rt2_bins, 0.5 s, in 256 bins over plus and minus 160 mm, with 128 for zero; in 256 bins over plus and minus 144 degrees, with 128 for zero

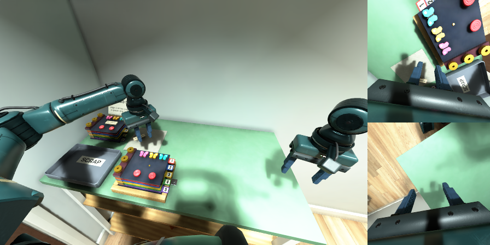R 433 -240 938, 1 0 -100, 16 99 0, 68. L 458 290 926, -1 0 -100, -79 61 1, 32. Base. Camera 112 24 1309, 76 22 -61, 28 -96 0

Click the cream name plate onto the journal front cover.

0 128 128 128 128 128 128 98 176 182 111 128 128 79 182 128 128 128
